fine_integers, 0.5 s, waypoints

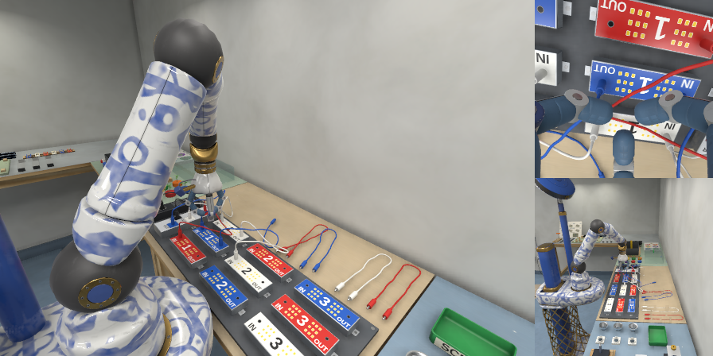R 365 242 134, -1 1 -100, 33 94 0, 20, tips 0 -18 132, 16 9 132, -16 9 132. Base. Camera 42 -385 538, 62 69 -37, 75 -66 1
36520,24235,13364,-5264,-30843,-105,2038,0,-1837,13237,1552,921,13217,-1578,897,13216,0,0,0

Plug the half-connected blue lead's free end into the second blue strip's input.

38396,24277,13762,-7166,-30657,-334,2060,0,-1860,13257,1504,901,13196,-1584,895,13200,4,2,1
